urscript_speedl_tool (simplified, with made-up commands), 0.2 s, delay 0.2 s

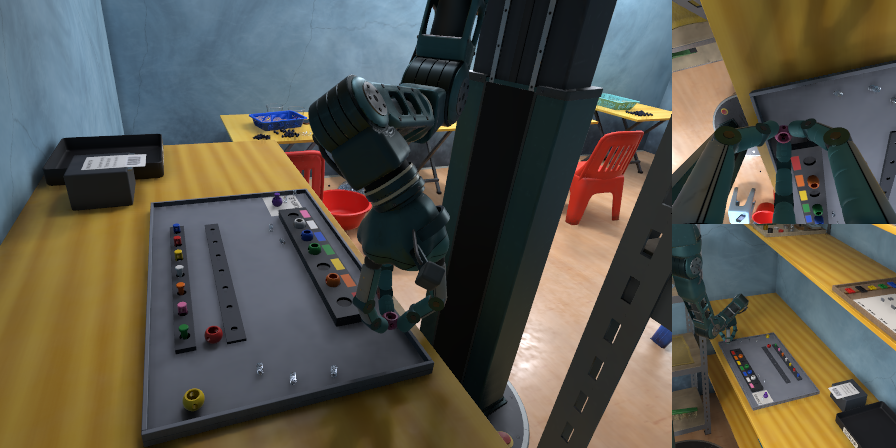R 83 338 416, 0 100 0, -93 0 38, 15, tips 0 -16 152, 13 8 152, -15 9 152. Base. Camera 394, 2 46 89, 100 -5 0

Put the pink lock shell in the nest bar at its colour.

speedl(in_tool([-0.140, 0.205, -0.002, 0.01, 0.01, 0.92]), a=5)
rq_move(253)
set_thumb([0.000, 0.000, 0.000])
set_index([0.000, 0.000, 0.000])
set_middle([0.000, 0.000, 0.000])
set_base([0.000, 0.000, 0.00])
